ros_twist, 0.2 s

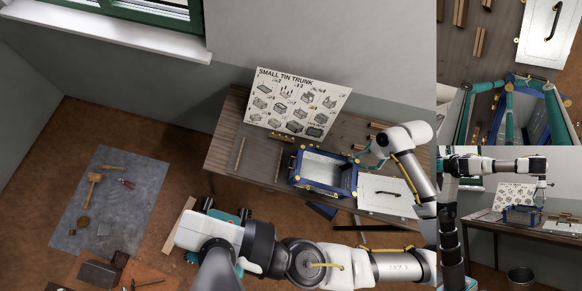R 487 -498 136, 0 0 -100, -97 23 0, 26, tips 0 -20 199, 17 10 200, -16 10 200. Base. Camera 41 5 1054, 34 11 -93, 29 -96 -1

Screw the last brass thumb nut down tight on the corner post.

twist: {linear: {x: 0.001, y: 0.001, z: -0.002}, angular: {x: 0.02, y: -0.03, z: 1.51}}
gripper: {position: 0.026}
thumb: {thumb_x: 0.000, thumb_y: 0.000, thumb_z: 0.000}
index: {index_x: 0.000, index_y: 0.000, index_z: 0.000}
middle: {middle_x: 0.000, middle_y: 0.000, middle_z: 0.000}
cmd_vel: {linear: {x: 0.000, y: 0.000}, angular: {z: 0.00}}
